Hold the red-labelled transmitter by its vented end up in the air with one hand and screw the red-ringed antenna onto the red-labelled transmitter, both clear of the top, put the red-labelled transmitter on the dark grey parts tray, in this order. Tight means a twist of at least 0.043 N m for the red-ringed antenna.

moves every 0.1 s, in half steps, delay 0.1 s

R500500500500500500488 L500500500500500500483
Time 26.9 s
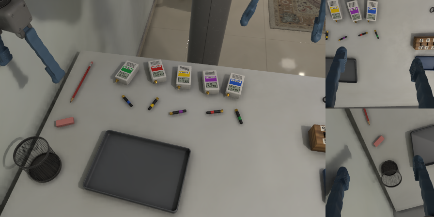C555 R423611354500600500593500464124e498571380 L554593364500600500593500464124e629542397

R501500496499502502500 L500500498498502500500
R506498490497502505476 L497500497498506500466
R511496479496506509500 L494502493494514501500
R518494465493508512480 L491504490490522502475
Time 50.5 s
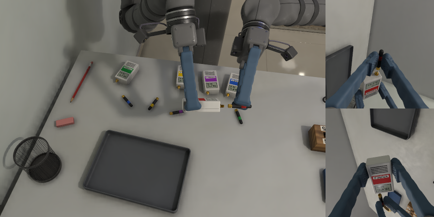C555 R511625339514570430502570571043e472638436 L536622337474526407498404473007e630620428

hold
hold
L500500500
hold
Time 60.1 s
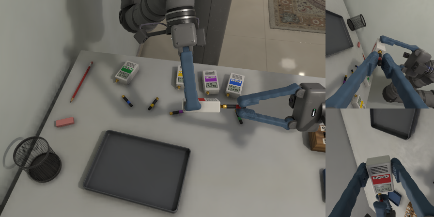C555 R511625339514570430502570571043e472638436 L535622337400501502501417556007e629577399

L500500500358500503500
L500500500358502503500
L500502500358502503500
L500500500358502503500
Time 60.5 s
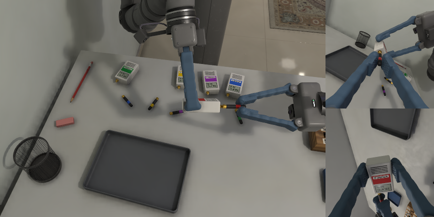C555 R511625339513571430502570571043e472638435 L535622337400501502502481598007e631580401

L500502500358500503500e503514505
L502500500358500503500e502504501
L502500500358500503500e500502500
L502500500358500503500e498498499
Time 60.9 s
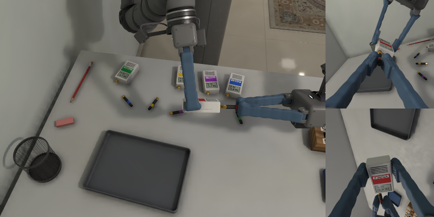C555 R511625339513571430502570571043e472638435 L535622337400500502502557582007e631582402

L500500500358500503500e500502500
L500500498358500501500e498498499
L500500498358500501500e500502500
L501500498358500501500e500498498
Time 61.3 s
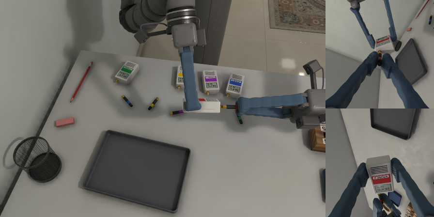C555 R511625339513570430502570571043e472638435 L535622337400500502500599517007e631582402

L502500500358500503500e500502500
L502500500358500503500e500498498
L502500500358500501500e500502502
L500500500358500501500e500498500
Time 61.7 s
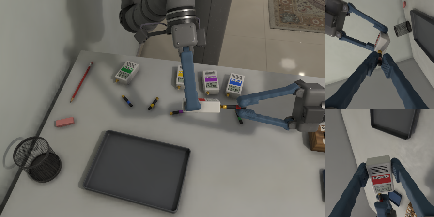C555 R511625339513570430503570571043e472638435 L535623337400500502499586450007e631582402

L500500500358500501500e502502501
L502500500358500503500e500498500
L502498500358500503500e500498500
L502500500358500503500e500496498
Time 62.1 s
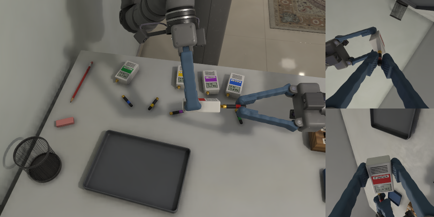C555 R511625339514570430503570571043e472638436 L535623337400500502498524403007e631582402

L500498500358500501500
L500500500358500501500
L500500500358500503500
L502500500367502503500
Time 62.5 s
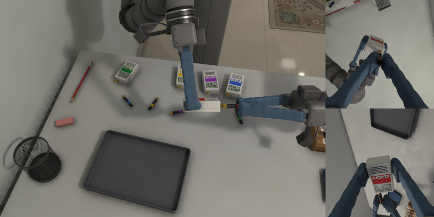C555 R511625339514570430502570571043e472638436 L535622337400501502498440420007e632582402

L502500500403502502500
L502500500445500502500
hold
hold
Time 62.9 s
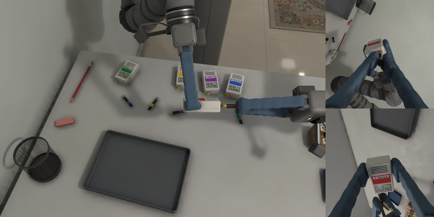C555 R511625339514570430502570571043e472638436 L535622337400501502498406467007e632585403

hold
hold
L500500500500500500514
hold
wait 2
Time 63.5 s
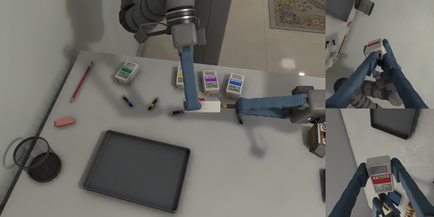C555 R511625339514570430502570571043e472638435 L535623337400500502499404472007e632586403

hold
hold
L500498500524500498500
L500498500565500498500
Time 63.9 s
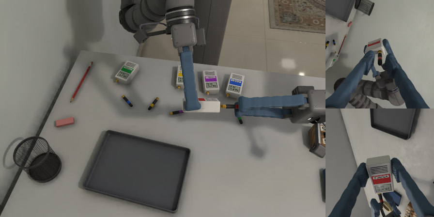C555 R511625339514570430502570571043e472638436 L535623337400500502499404471021e632586403

L500498500607500498500
L500502502631500498500
L500502500640500498500
L500500500640500498500
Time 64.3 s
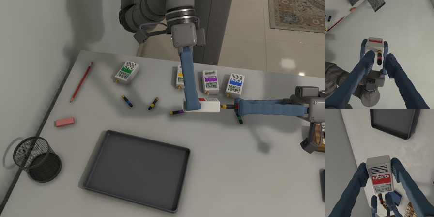C555 R511625339514570430502570571043e472638436 L535622337400501502498427431021e632583402

L500500500642498497500
L500500500642498497500
L500500500642500497500
L500500500642500497500
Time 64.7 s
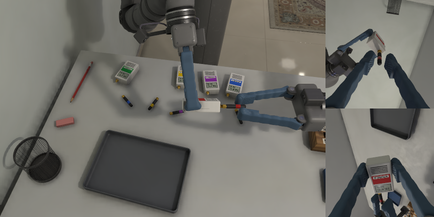C555 R511625339514570430502570571043e472638436 L535622337400501502498498400021e631580401

L500498498642500497500
L500498500642500497500
L500500500642500497500
L500500500642498497500
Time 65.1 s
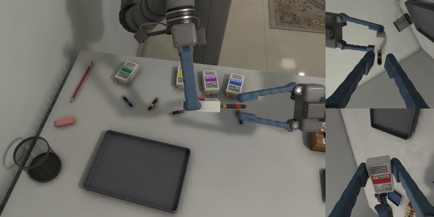C555 R511625339514570430502570571043e472638436 L535622337400501502499577436021e630577400

L500500500642498497500
L498500500642500497500
L500500500642500497500
L500500500642500497500
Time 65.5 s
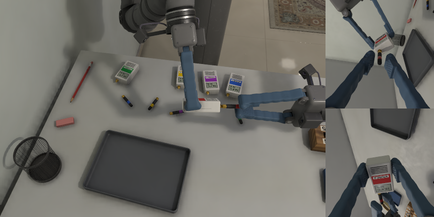C555 R511625339514570430502570571043e472638436 L535622337400501502501600500021e628575399

L500500500642498497500
L500500500642498497500e502504501
L500500500642498497500
L500500500642498499500
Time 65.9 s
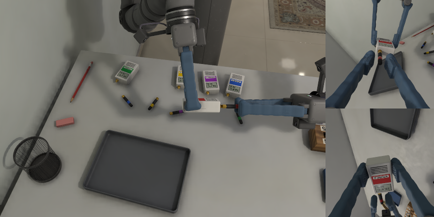C555 R511625339514570430502570571043e472638436 L535622337400501502502562578021e627573398

L500500500642498499500e502504501
L500500500642498499500e500502500
L500500500642500497500e502504501
L500500500642500497500e502502501
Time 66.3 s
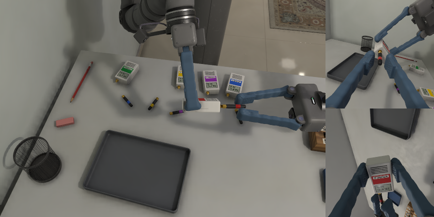C555 R511625339514570430502570571043e472638436 L535622337400500502502498600021e627574398

L500500500642500497500
L500502500642498497500
L500502500642498497500e500500500
L500500500642498497500e500498500
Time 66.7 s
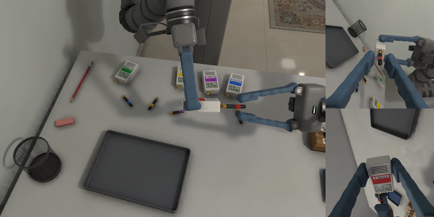C555 R511625339514570430502570571043e472638436 L535623337400501502501427568021e627574398

L500500500617500497500
L502498500576500499500
hold
L500500500
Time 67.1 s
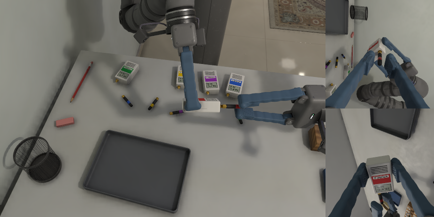C555 R511625339514570430502570571043e472638436 L535622337400501502500400505021e627573398

L500500500502500500479
hold
hold
hold
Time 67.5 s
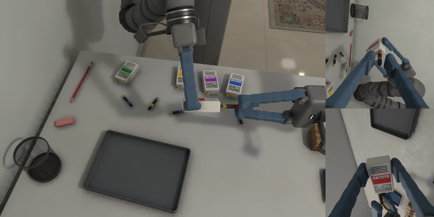C555 R511625339514570430502570571043e472638436 L535622337400501502499400502019e627573398

hold
hold
L500500500475500500500
L500500500435500502500
L500500500393500502500
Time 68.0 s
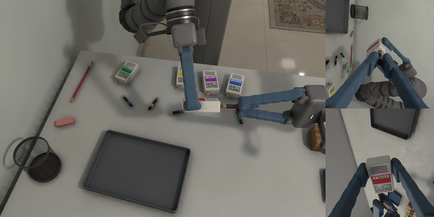C555 R511625339514570430502570571043e472638436 L535622337400501502499400508007e627573398

L500500500370500502500
L500500500362502502500
L500500500358502503500
L500500500358502503500
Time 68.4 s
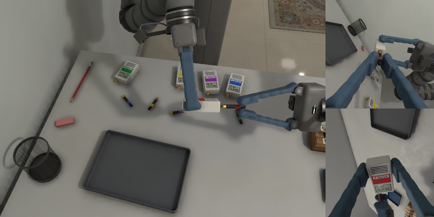C555 R511625339514570430502570571043e472638436 L535622337400501502501429571007e629575399

L500500500358500503500
L500500500358500503500
L500502500358502503500
L502500500358502503500
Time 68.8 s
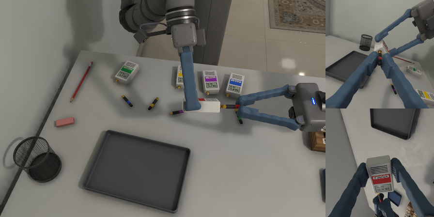C555 R511625339514570430502570571043e472638436 L535622337400501502502501600007e630577400

L500500500358502503500
L500500500358500503500
L500500500358500503500
L500500500358502503500e503512505
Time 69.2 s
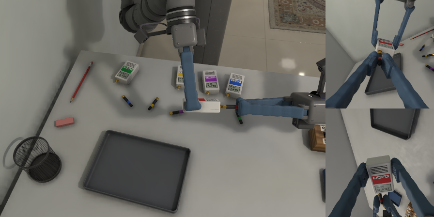C555 R511625339513570430502570571043e472638435 L535622337400501502502572569007e631580401

L502500500358502503500e498504500
L502500500358502503500e498500500
L500500500358500503500e500498498
L500500500358500503500
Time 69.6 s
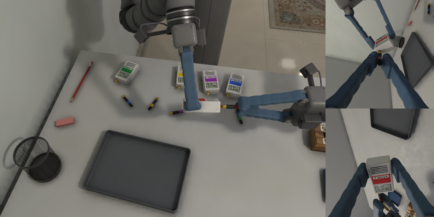C555 R511625339513570430502570571043e472638435 L535622337400500502500600497007e631582402

L500500500358500503500e500498500
L500500500358500501500
L502500500358500501500e500496498
L501500498358500501500
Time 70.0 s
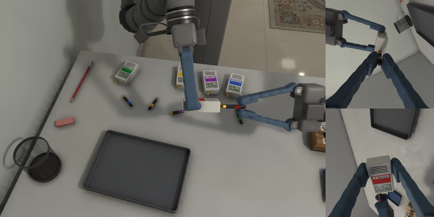C555 R511625339514570430502570571043e472638436 L535622337400500502499575434007e631582402

L502500500358500503500e498496499
L500500498358500503500
L500500500358500503500e500496498
L500500500358500503500
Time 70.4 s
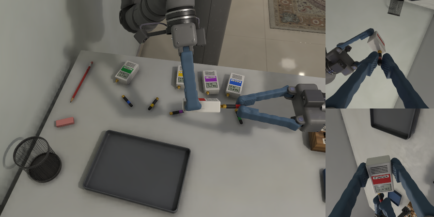C555 R511625339514570430502570571043e472638436 L535623337400500502498505400007e631582402

L502500500358500503500
L500500500358500503500
L502500500358500503500
L502500500381500501500
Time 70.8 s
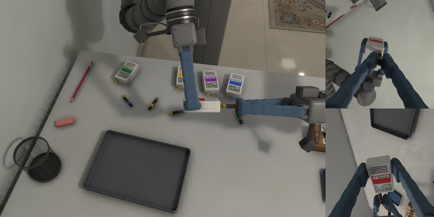C555 R511625339514570430502570571043e472638436 L535622337400500502498425434007e632584402

L502500500424500501500
hold
hold
hold
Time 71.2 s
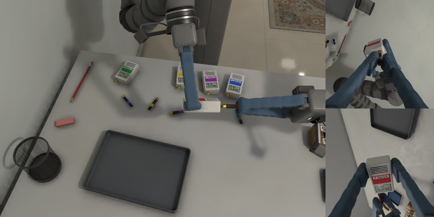C555 R511625339514570430502570571043e472638436 L535622337400501502499404471007e632586404

hold
L500500500500500500514
hold
hold
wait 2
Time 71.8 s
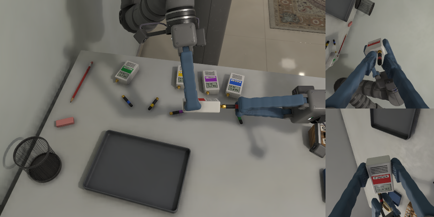C555 R511625339514570430502570571043e472638436 L535622337400501502499404471021e632586404

hold
L500500500506500500500
L500500500543500499500
L500500500586500499500
L500500500621500498500
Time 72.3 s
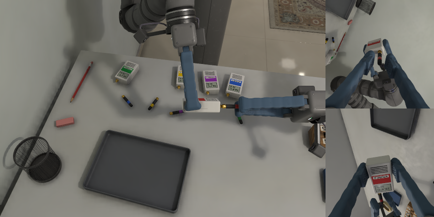C555 R511625339514570430502570571043e472638436 L535623337400501502499408461021e632586404

L500500500635498497500
L500500500642498497500
L500500500642500497500e493470487
L500500500642500497500
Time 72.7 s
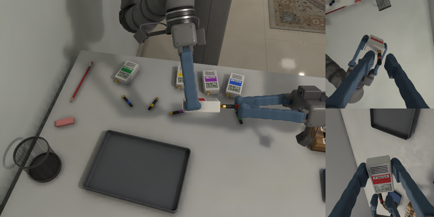C555 R511625339514570430502570571043e472638436 L535622337400501502498459409021e632583402

L500500500642500497500
L500500500642500497500
L500500500642500497500
L500500500642500497500
